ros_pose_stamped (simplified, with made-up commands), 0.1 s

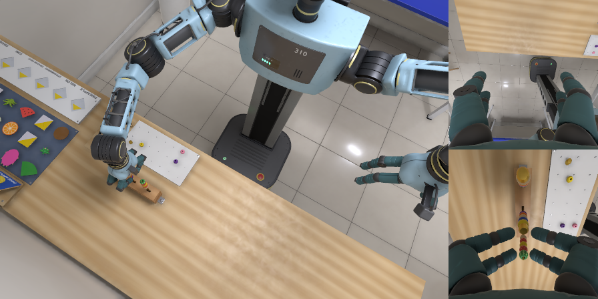R 593 -280 171, 0 0 -100, -100 3 0, 20, tips 19 -18 109, 19 18 109, -19 17 109, -19 -17 109. L 404 341 518, 0 0 -100, 0 -100 0, 112, tips 19 66 131, 19 -66 131, -19 -66 131, -19 66 131. Base. Camera 716 68 1078, -36 -12 -93, -47 88 6
right_pose: {position: {x: 0.5925, y: -0.2798, z: 0.1714}, orientation: {x: -0.695, y: 0.719, z: -0.001, w: 0.001}}
right_gripper: {position: 0.0199}
right_thumb: {thumb_x: 0.0186, thumb_y: -0.0181, thumb_z: 0.1093}
right_index: {index_x: 0.0186, index_y: 0.0180, index_z: 0.1093}
right_middle: {middle_x: -0.0186, middle_y: 0.0170, middle_z: 0.1087}
right_ring: {ring_x: -0.0186, ring_y: -0.0173, ring_z: 0.1092}
left_pose: {position: {x: 0.4042, y: 0.3413, z: 0.5180}, orientation: {x: 1.000, y: 0.001, z: -0.001, w: 0.001}}
left_gripper: {position: 0.1117}
left_thumb: {thumb_x: 0.0186, thumb_y: 0.0661, thumb_z: 0.1310}
left_index: {index_x: 0.0186, index_y: -0.0661, index_z: 0.1310}
left_middle: {middle_x: -0.0186, middle_y: -0.0661, middle_z: 0.1310}
left_ring: {ring_x: -0.0186, ring_y: 0.0661, ring_z: 0.1310}
base: {forward: 0.0000, left: 0.0000, turn_left: 0.000}

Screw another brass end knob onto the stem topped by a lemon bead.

right_pose: {position: {x: 0.5900, y: -0.2800, z: 0.1710}, orientation: {x: -0.739, y: 0.673, z: 0.000, w: 0.002}}
right_gripper: {position: 0.0198}
right_thumb: {thumb_x: 0.0186, thumb_y: -0.0188, thumb_z: 0.1092}
right_index: {index_x: 0.0186, index_y: 0.0177, index_z: 0.1086}
right_middle: {middle_x: -0.0186, middle_y: 0.0166, middle_z: 0.1082}
right_ring: {ring_x: -0.0186, ring_y: -0.0175, ring_z: 0.1094}
base: {forward: -0.0001, left: 0.0000, turn_left: 0.000}
